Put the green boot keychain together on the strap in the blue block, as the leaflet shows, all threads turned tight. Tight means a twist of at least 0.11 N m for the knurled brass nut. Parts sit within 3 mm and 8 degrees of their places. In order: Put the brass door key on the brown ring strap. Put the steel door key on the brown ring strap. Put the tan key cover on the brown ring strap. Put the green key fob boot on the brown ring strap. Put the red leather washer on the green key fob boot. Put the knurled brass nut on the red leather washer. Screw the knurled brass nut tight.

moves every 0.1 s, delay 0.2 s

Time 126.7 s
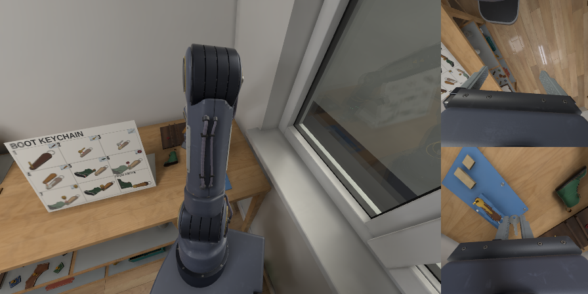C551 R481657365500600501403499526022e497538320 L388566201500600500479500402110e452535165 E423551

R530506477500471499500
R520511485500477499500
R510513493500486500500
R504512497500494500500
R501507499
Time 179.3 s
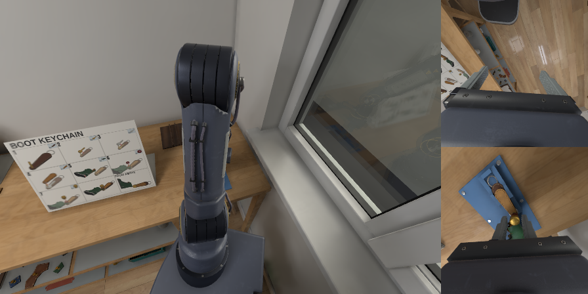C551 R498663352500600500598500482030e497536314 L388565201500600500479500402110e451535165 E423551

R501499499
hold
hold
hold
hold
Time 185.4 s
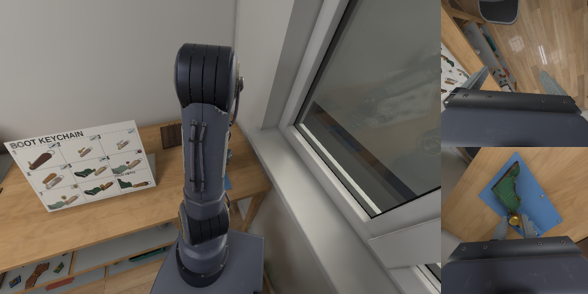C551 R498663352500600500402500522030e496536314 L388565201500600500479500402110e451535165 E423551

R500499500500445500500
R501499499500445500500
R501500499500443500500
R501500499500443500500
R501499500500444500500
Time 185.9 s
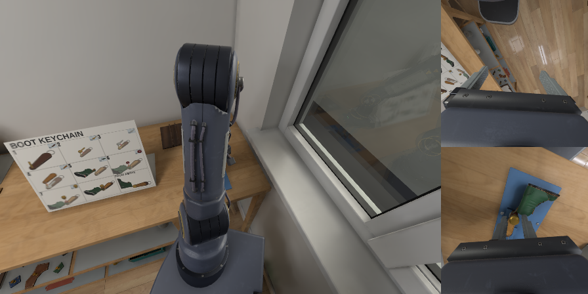C551 R498663352500600500433500426030e496536314 L388565201500600500479500402110e451535165 E423551

R500499500500445500500
R500500500500445500500
R501500499500444500500
R501500499500445500500
R500499499500444500500
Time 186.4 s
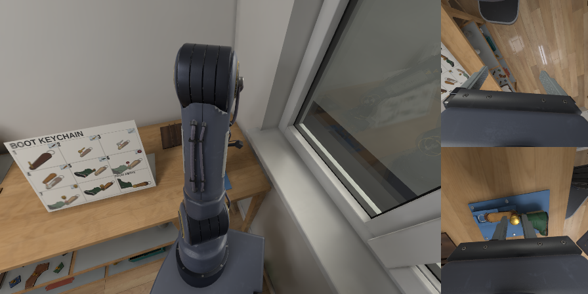C551 R498663352500600500531500405030e496536314 L388565201500600500479500402110e451535165 E423551

R500499500500445500500
R501500500501455500500
R501500499500467501500
R501499499500482500500
R500499500500494500500
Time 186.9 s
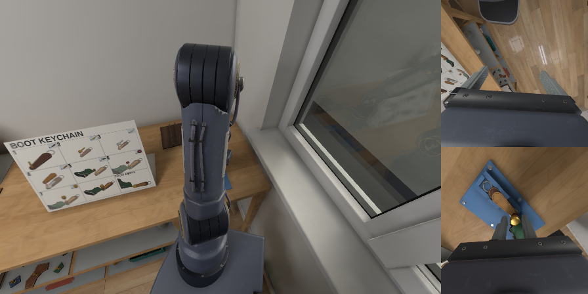C551 R498663352500600501596500471030e496536314 L388565201500600500479500402110e451535165 E423551

hold
hold
R501500499500500500470
hold
hold
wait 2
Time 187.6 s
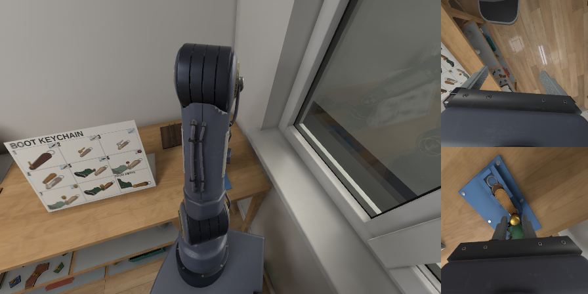C551 R498663352500600500598500481030e496536314 L388565201500600500479500402110e451535165 E423551

hold
hold
hold
R501499500500513500500
R501499500500528500500
R500500500501542500500
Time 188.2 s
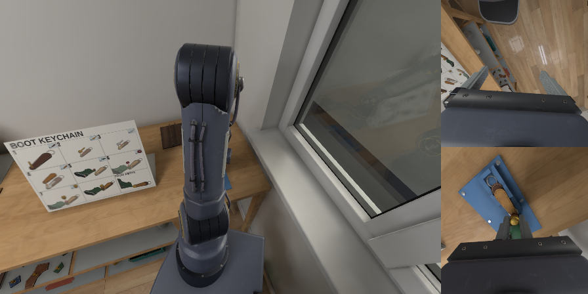C551 R498663352500600500598500481020e496536314 L388565201500600500479500402110e451535165 E423551

R500500500501551500500
R501500500500554500500
R501500500500556500500
R501500499500556500500
R501500499500555500500
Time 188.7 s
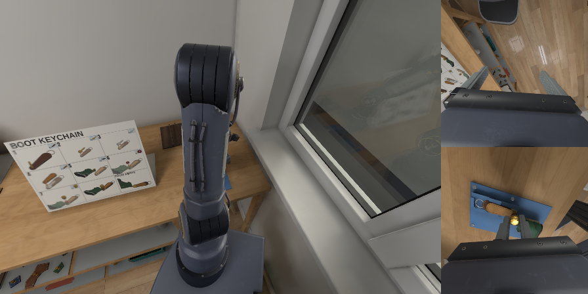C551 R498663352500600501555500417020e496536314 L388565201500600500479500402110e451535165 E423551

R501500499500556500500
R501500499499556500500
R501500499499556500500
R500500500500557500500
R500500500500555500500
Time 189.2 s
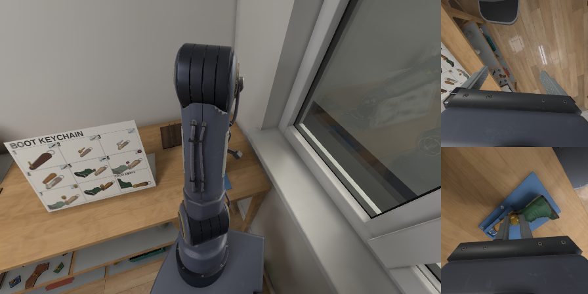C551 R498663352501600500455501411020e496536314 L388565201500600500479500402110e451535165 E423551

R500500500500555500500
R501500500500557500500
R501500499500557500500
R501500499500555500500
R500500499500555500500
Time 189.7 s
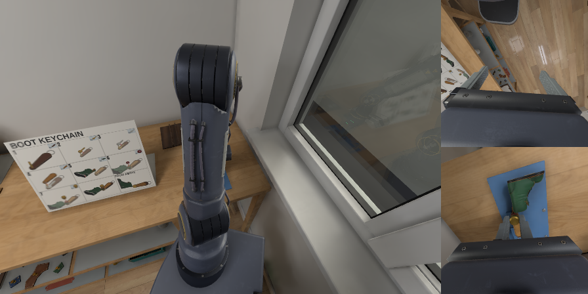C551 R498663352501600499400501497020e496536315 L388565201500600500479500402110e451535165 E423551

R500500499500555500500
R500500499500557500500
R501500500500556500500
R501500500500556500500
R501500500500556500500
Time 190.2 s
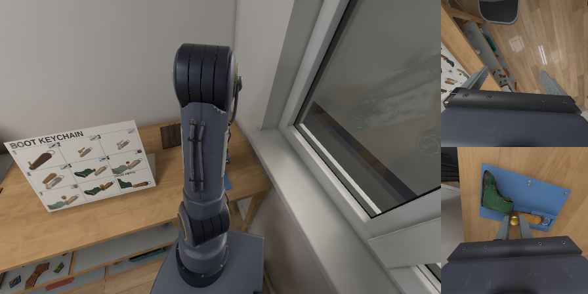C551 R498663352500600499448501585020e496536315 L388565201500600500479500402110e451535165 E423551

R500500499500556500500
R500500500500557500500
R501500500500556500500
R501500500500555500500
R501500500500554500500
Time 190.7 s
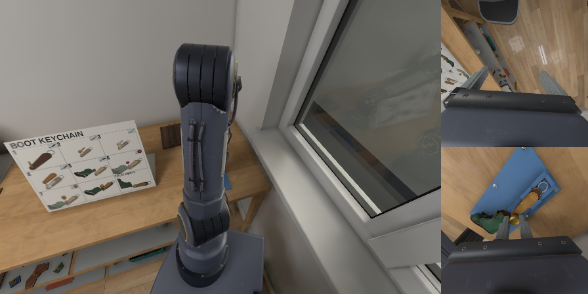C551 R498663352499600499550501587020e496536315 L388565201500600500479500402110e451535165 E423551

R501500500500545500500
R500500500500535499500
R500500500500519499500
hold
hold
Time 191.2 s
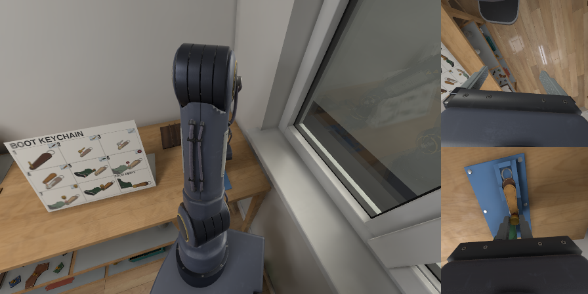C551 R498663352500600500599500516020e496536315 L388565201500600500479500402110e451535165 E423551

R501500499500500500510
hold
hold
hold
R501500500500498500500
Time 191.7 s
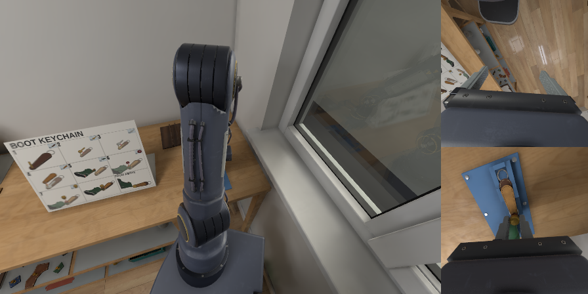C551 R498663352500600500599500511028e496536314 L388565201500600500479500402110e451535165 E423551

R500500500501488500500
R500500500501476500500
R501499499500463500500
R501499499500452500500
R500499500500448500500
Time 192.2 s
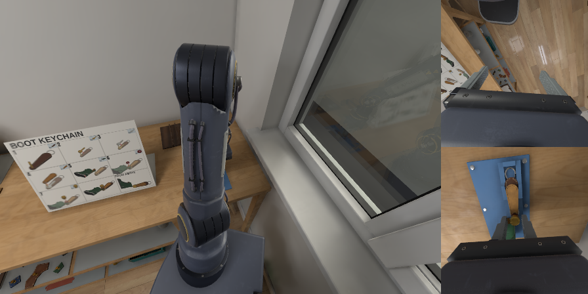C551 R498664352500600500593500536030e496536315 L388565201500600500479500402110e451535165 E423551

R500499500500448500500
R501499499500449500500
R501499499500448500500
R501500499500448500500
R500500500500448500500
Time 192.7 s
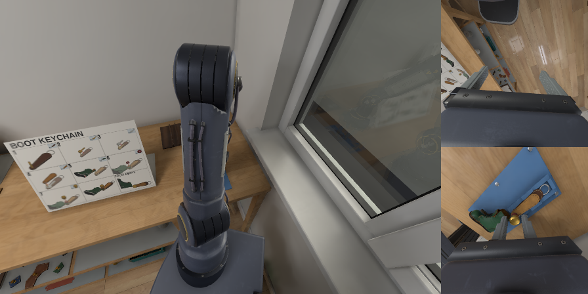C551 R498663352500600500523500597030e496536314 L388565201500600500479500402110e451535165 E423551

R500499499500449500500
R501499499500447500500
R501500499500447500500
R500500500500449500500
R501499500500448500500
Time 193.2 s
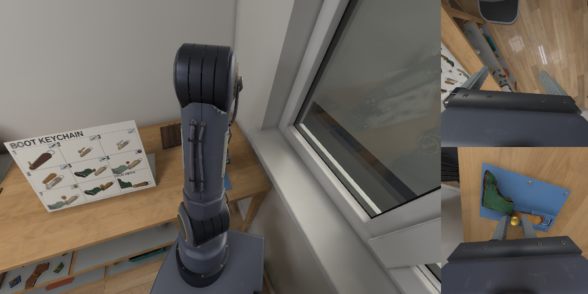C551 R498663352500600500432500573030e496536314 L388565201500600500479500402110e451535165 E423551

R501499500500449500500
R501500499500457500500
R500500499500469500500
R500500499500483500500
hold
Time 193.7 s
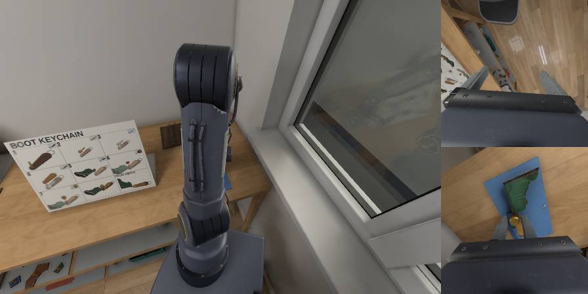C551 R498663352500600500400500494030e496536314 L388565201500600500479500402110e451535165 E423551

hold
R501499500
R501499500500500500470
hold
hold
hold
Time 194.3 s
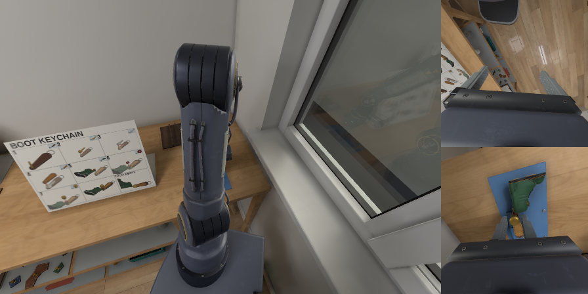C551 R498663352500600500401500484030e496536315 L388565201500600500479500402110e451535165 E423551

hold
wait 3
R500500499500513500500
R500500499500527500500
R500500499500540500500
R500500499500549500500
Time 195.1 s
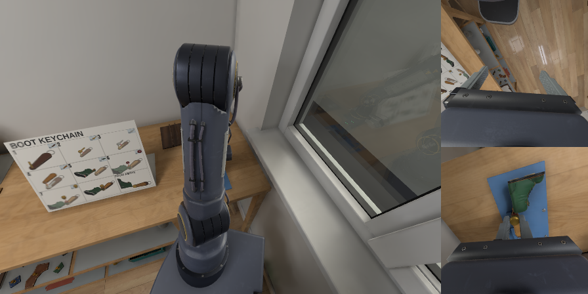C551 R498663352500600500400500491019e496536315 L388565201500600500479500402110e451535165 E423551

R500500500500552500500
R500500500500554500500
R500500500500554500500
R501500500500554500500
R501500500501554500500
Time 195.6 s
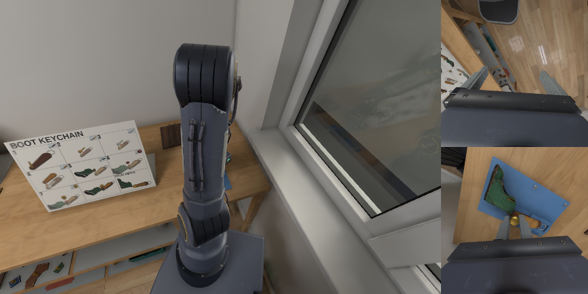C551 R498663352500600499431501572019e496536315 L388565201500600500479500402110e451535165 E423551

R501500500501555500500
R500500500500554500500
R500500500500553500500
R501500500500544500500
R501500500501534500500
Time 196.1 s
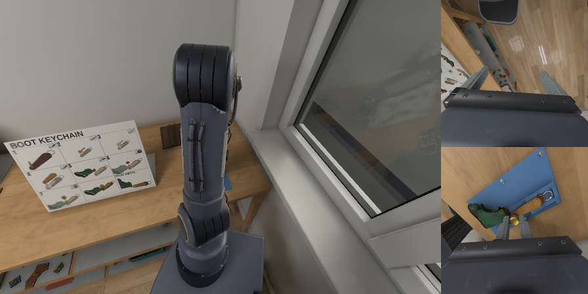C551 R498663352500600500525500597020e495536315 L388565201500600500479500402110e451535165 E423551

R501500500501518500500
hold
R501500500500501500500
hold
hold
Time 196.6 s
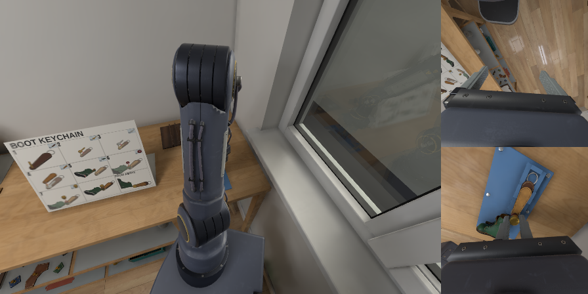C551 R498663352499600500568500573019e496536315 L388565201500600500479500402110e451535165 E423551

hold
hold
hold
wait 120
R500500500500503500500
R500500500500506500500
